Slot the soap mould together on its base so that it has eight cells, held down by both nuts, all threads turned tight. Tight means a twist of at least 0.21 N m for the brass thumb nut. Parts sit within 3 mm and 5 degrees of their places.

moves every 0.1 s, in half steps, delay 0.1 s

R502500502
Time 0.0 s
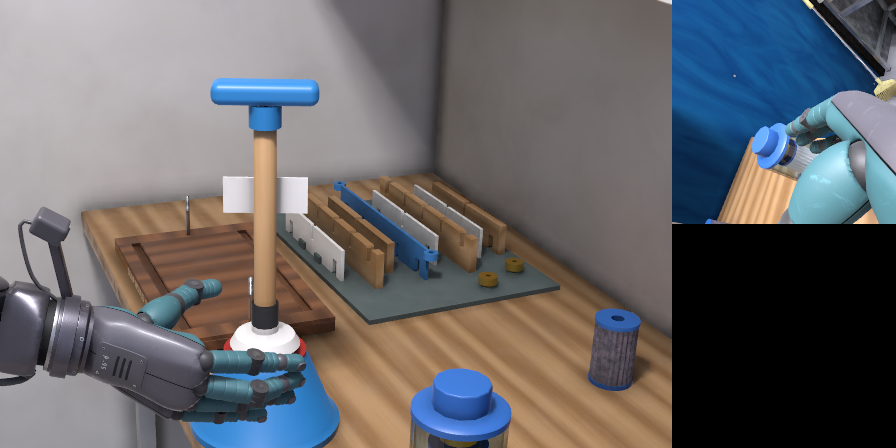C522 R489611457569509572567529432093t515490622i521603619m504605623r487605619l472601598e416601458

hold
Ri501500500r500493502l500498501
Ri502500500m501500500r500464501l501481507
Rm502500500r501442485l504457503
Rm502500500r503438464l509439482
Ri501500500r504460461l509451468
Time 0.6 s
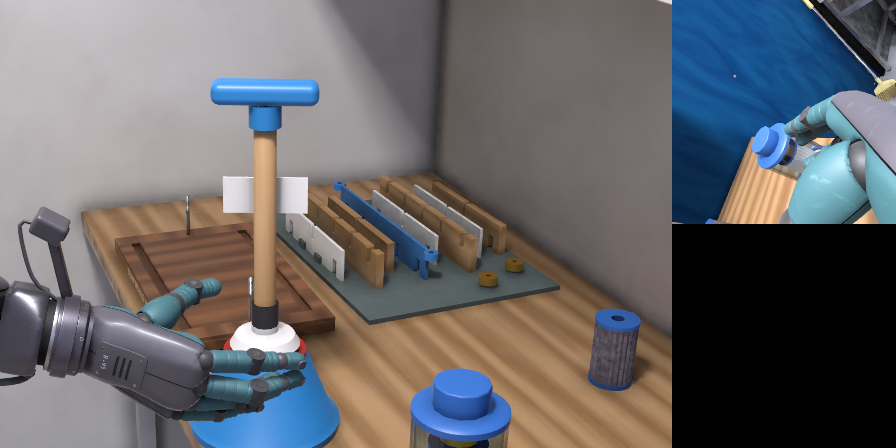C522 R489611457569509572567529432093t515490622i523603619m505605623r487572621l473583605e416601458

Rr503483471l507473470
Rr501497489l503492483
Rr500499495
R503488506498498500500t500504500i500497501m500496500r500499497l501499497
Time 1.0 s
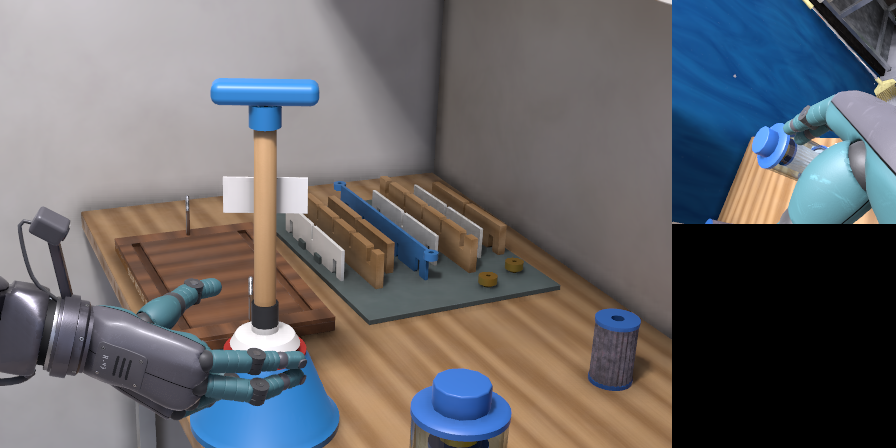C522 R489611457569509572567529432093t515490622i524603619m506605623r491532581l481533574e416601458

R502470514494496499500t500507500i500494502m500493500
R502444527490492501500t500510500i500491503m500490500
R503422539488488500500t500511500i500492502m500489500
R502404547486486500500t500511500i500491502m500489500
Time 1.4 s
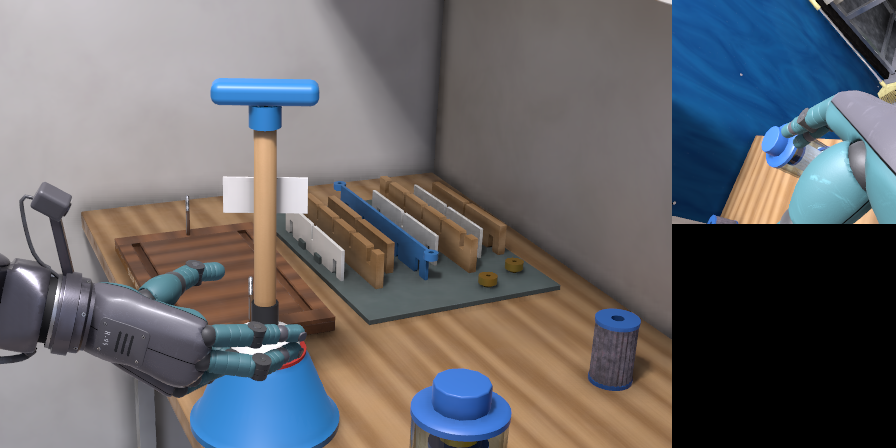C522 R489605460567512574569526433087t515497622i524598621m506599623r491531579l481532571e416596459

R501396551484484500500t500512500i500491501m500489500
R503394553484484498500t500510500i500490501m500489500
R504396557484484498500t500507500i500489500m500488500
R504402561482484498500t500506500i500489500m500488500
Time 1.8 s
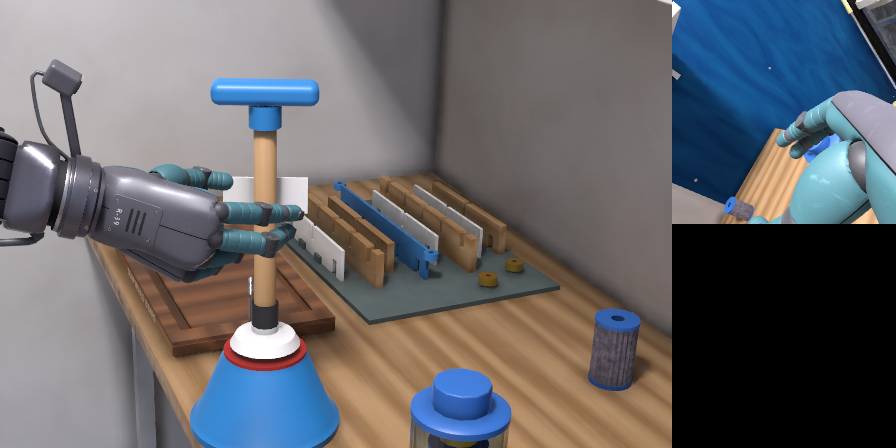C522 R489582471558522579577518439058t515511622i524585623m506583623r491531579l481532571e418572465

R503406569482482500500t500505500i500489500m500488500
R504414577484482500500t500505500i500489500m500495500
R504420587484484498500t500506500i500495500m500495500
R507432596484484498500t500507500i500495500m500496500
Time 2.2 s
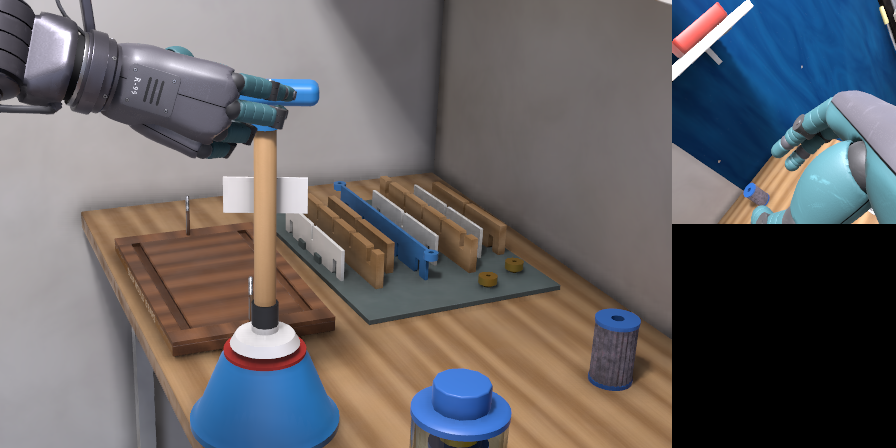C522 R488565484549531581583512445040t515517622i524573623m506571623r491531579l481532571e420559471

R506442602484482498500t500508500
R508456608484482498500t500503499i500496500m500497499r500500499
R507468614484484500500t501517495i499489498m500490497r500499496l501500498
R509480614484484500500t500502500i500499500m501500500r500500499l501500500
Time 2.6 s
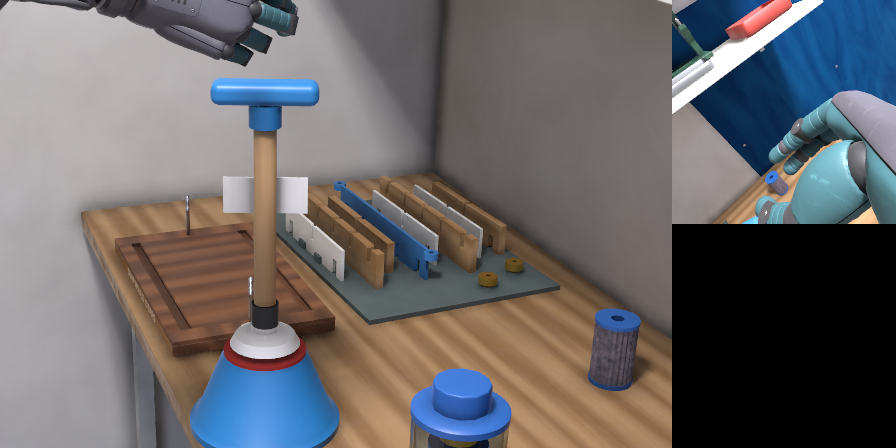C522 R489553505540541582589504455028t515525622i524568623m506567623r491531579l481532571e424546485

R509490614484484500500t500507498i500498499m500498499r500500499l501500500
R510498616484484498500t499495502i500506501m500505502r500500501l500501502
R510504616484484498500m500503501
R510512616484482500500
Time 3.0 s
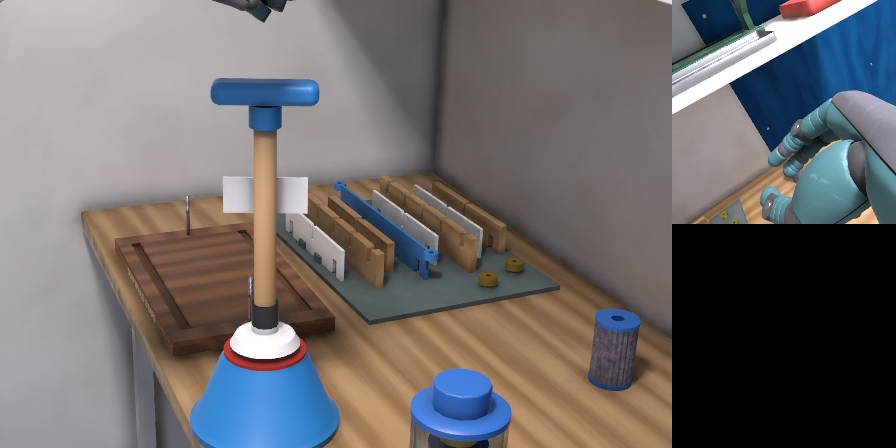C522 R490551529531551580593499464018t515532620i524564622m506564622r491531578l482532570e427541503

R511520614484482500500
R511528612484484500500l501500500
R512536609484484500500
R512546605484484500500
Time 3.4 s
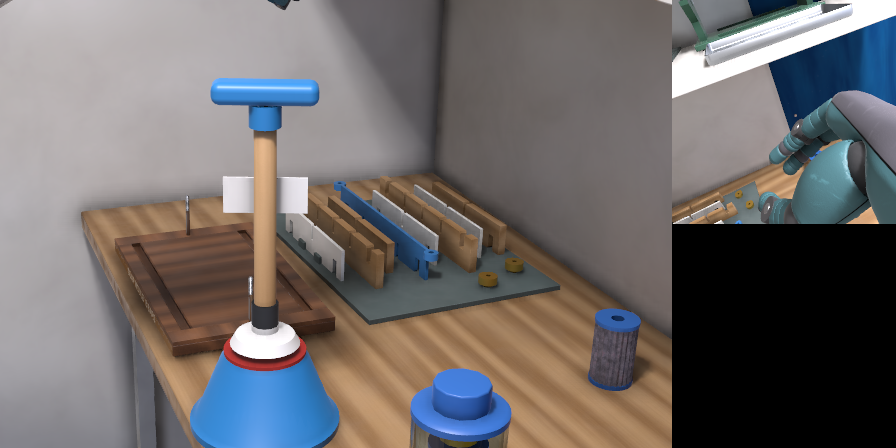C522 R492556556521561576597495478025t515528622i523568623m506567623r491531578l482532571e433542525

R514552603484484500500
R513558599484484500500
R513564595484484500500
R514568593482484500500
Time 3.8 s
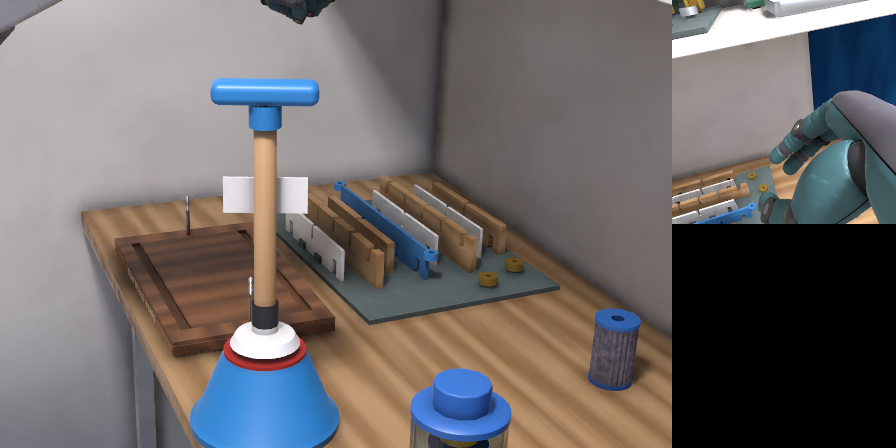C522 R494567577512570570599493490025t515528622i523568623m506567623r491531578l482532570e438549541

R516572591482484500500
R514576587484484500500
R515578583484484500500
R515578581484484498500
